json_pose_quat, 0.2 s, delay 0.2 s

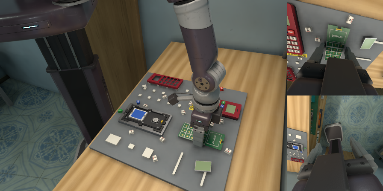R 342 -76 287, 0 0 -100, 0 -100 0, 94. L 319 541 36, 0 0 -100, 89 -46 0, 69. Base. Camera 716 427 572, -74 -9 -67, -1 99 -12
{"right": {"position": [0.342, -0.076, 0.287], "rotation": [0.001, 1.000, 0.000, -0.001], "gripper": 0.094}, "left": {"position": [0.319, 0.541, 0.036], "rotation": [0.001, 0.854, 0.520, -0.003], "gripper": 0.069}, "base": [0.000, 0.000, 0.000]}

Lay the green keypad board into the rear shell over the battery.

{"right": {"position": [0.341, -0.077, 0.287], "rotation": [0.000, 1.000, 0.000, 0.000]}, "left": {"position": [0.318, 0.541, 0.032], "rotation": [0.000, 0.854, 0.520, -0.001]}}
